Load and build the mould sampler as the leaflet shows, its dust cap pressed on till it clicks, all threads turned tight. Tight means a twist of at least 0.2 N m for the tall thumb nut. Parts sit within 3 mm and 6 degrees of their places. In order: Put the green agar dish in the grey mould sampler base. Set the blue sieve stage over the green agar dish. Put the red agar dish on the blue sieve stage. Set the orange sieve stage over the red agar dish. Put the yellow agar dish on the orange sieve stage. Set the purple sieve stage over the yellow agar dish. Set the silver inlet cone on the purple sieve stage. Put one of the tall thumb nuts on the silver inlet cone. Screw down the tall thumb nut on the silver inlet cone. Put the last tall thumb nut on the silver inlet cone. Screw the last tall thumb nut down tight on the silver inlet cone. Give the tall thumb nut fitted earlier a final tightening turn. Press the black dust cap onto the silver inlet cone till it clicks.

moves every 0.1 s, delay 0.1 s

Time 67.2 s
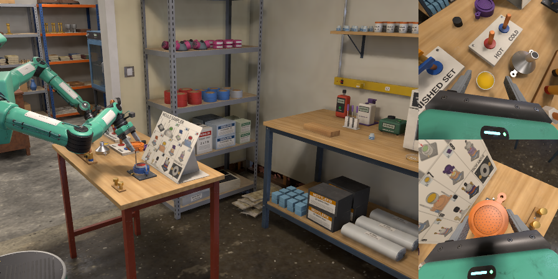C518 R408663716553584487475501403083e364625631 L334686838559577473458500409077e234580857

R478517487499500501500
R487513491
R494507495
hold
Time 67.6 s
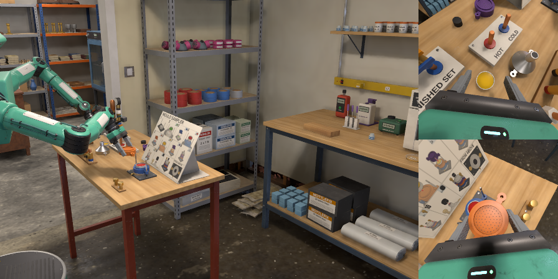C518 R399669711553584486475500403083e363625626 L334686838559577473458500409077e234580857

hold
hold
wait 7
R502499501
R505499503
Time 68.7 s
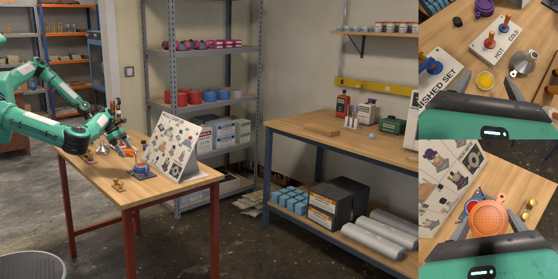C518 R398670711553584486475500403083e363626625 L334686838559577473458500409077e234580857

R511499506
R516499509500500499500
R521500512
R523500513501500499500
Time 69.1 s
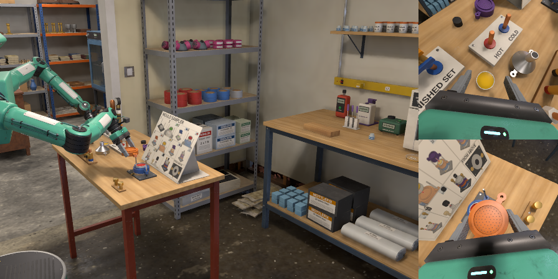C518 R403670714553584486475500403083e364625629 L334686838559577473458500409077e234580857

R521501512
R517502510501500498500
R511505506
R506507503
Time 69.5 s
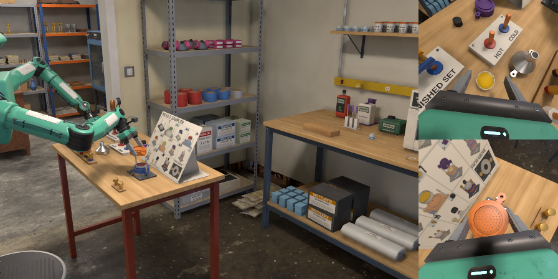C518 R412671720554583487475501403083e364625635 L334686838559577473458500409077e234580857

R502509500
R500508499
R500507500
R502506501
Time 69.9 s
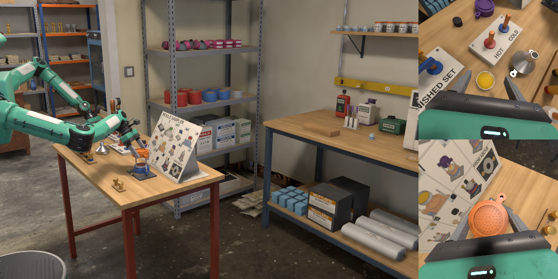C518 R414674721554583487475501403083e364627636 L334686838559576473458500409077e234580857

R499503500
R497501499
R498501497
R500500495
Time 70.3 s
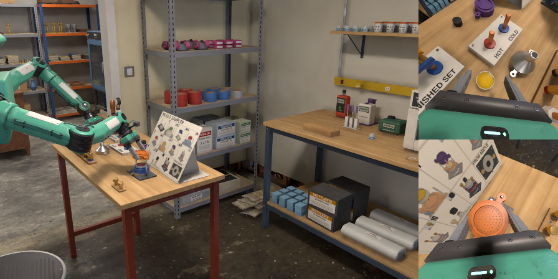C518 R414677721554583487475501403083e364628637 L334686838559577473458500409077e234580857

R501500497
R501500501
R500501501
R499502499
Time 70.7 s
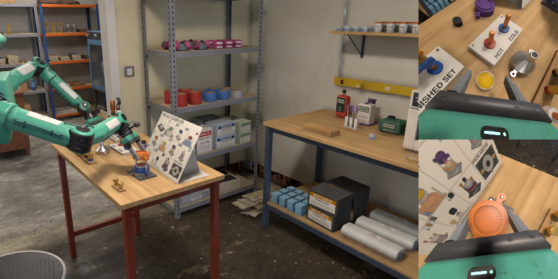C518 R414677721554583487475501403083e364628637 L334686838559576473458500409077e234580857

R499502498
hold
hold
R499503499
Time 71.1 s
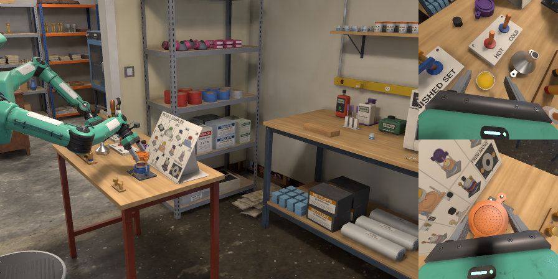C518 R414678721554583487475501403083e363628636 L334686838559577473458500409077e234580857

R499509499
R499516499
R500520499
R500519499
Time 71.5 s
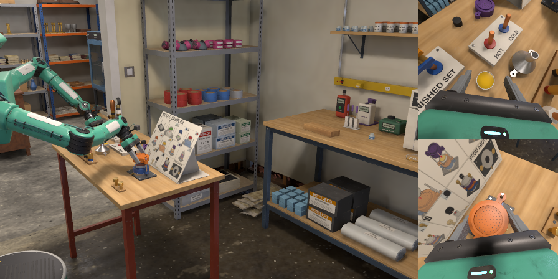C518 R414683721554583487475501403083e362631637 L334686838559577473458500409077e234580857

R500515498
R500509499
R500504499
hold
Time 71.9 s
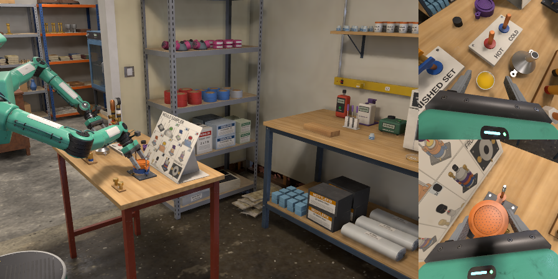C518 R414689721554583487475501403083e362633638 L334686838559577473458500409077e234580857

hold
R499499499
hold
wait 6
R499499499500500500510
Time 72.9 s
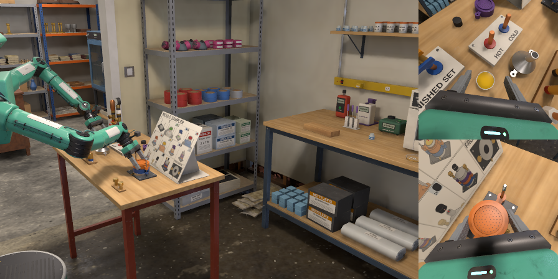C518 R414689721554583487475501403083e362633638 L334686838559577473458500409077e234580857

hold
hold
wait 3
R500495498 L500503498e509500499
R499492499501500500500 L501507498500500500495e518497497
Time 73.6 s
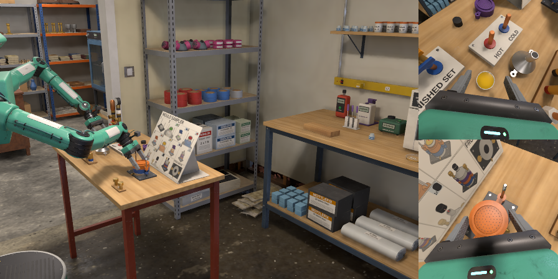C518 R414689721554583487475501403093e362633638 L334686838559577473458500409077e234580857

R498488499501501501500 L501509497e521495496
R496487499501502502500 L502509498e523495495
R495484500501502502500 L501510497e525494494
R494486500500502502500 L500510498e529493492
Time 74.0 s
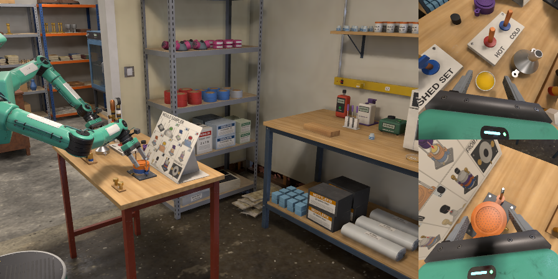C518 R413685721553584487474501404093e362632637 L334690838558577473459500409072e241577856

R493484499500503502500 L501510498e534490489
R490482498501505504500 L502510499500500500497e543488484
R488479497502506505500 L501510497e554484476
R488481496502506504500 L502505500501500499500e556485472
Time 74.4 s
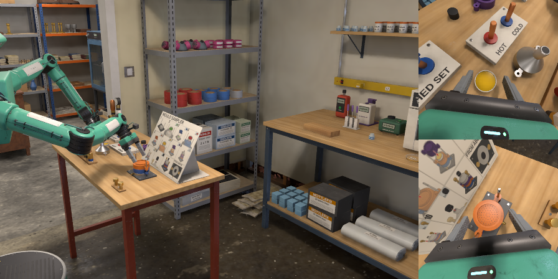C518 R410679721549586485469501405093e363629638 L334696838558577473458499409069e254573852

R493489497 L502500502502499498500e537491480
R497496498500501501500 L501498501501499499500e515498492
Le506501497
hold
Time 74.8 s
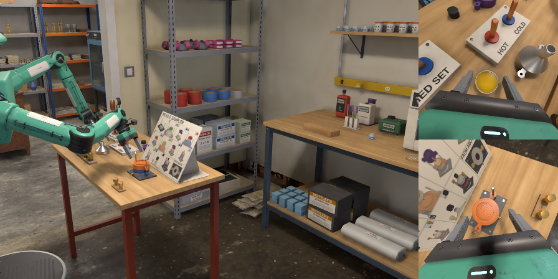C518 R407674720545588484464501407093e364628637 L335697838559577474459501409069e268569844

hold
R497500492502502501460 L499495499500500500484e499499500
R494499484503504503460 L499490499e495495501
R488499471504507505460 L499480499e491489501
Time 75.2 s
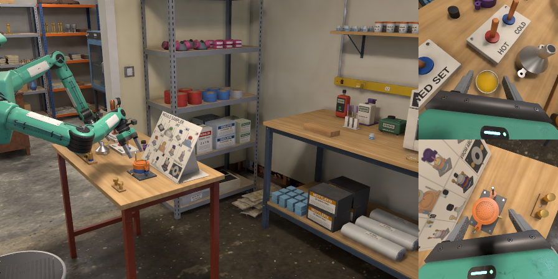C518 R407674719544588484463502407090e363628636 L335697838559577474459500409059e268568844

R484498460505511508480 L499472498e488482500
R480499452507513509500 L497466497e485477498
R479499448507514510500 L496462497500500500504e483474497
R478499446507515511500 L492461496e478473497
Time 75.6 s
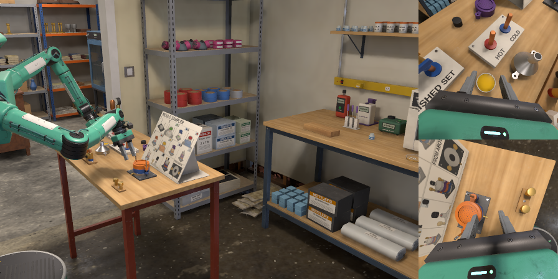C518 R400674702531594487448505415048e359630616 L334685838559577474459500409053e258558845

R477498445508515511500 L487461494500500500507e474473497
R477498446508515511500 L480463491e470474496
R478497448507515511500 L475464489500500500507e471470492
R480498452507514510500 L472464488e474468487
